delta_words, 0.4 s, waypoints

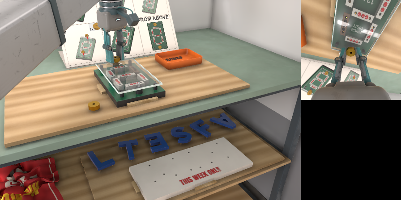R -107 279 775, 0 100 0, -71 0 -70, 25. Base. Camera 347, -1 48 88, 100 1 0

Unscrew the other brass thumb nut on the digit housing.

R ccw 63 close 8 B500500500
